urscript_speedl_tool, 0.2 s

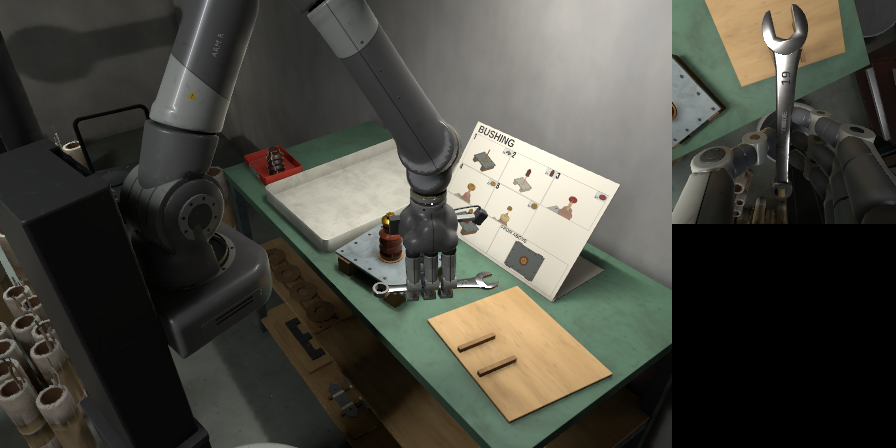R 125 660 729, 1 100 -1, 4 -1 -100, 13, tips 0 -20 175, 30 17 179, 0 17 178, -30 17 178. Base. Camera 885, -4 58 82, 100 6 0

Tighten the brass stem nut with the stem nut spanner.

speedl(in_tool([-0.082, -0.075, 0.001, -0.03, 0.01, -0.94]), a=5)
rq_move(255)
set_thumb([0.000, 0.000, 0.000])
set_index([0.000, 0.000, 0.000])
set_middle([0.000, 0.000, 0.000])
set_ring([0.000, 0.000, 0.000])
set_base([0.000, 0.000, 0.00])
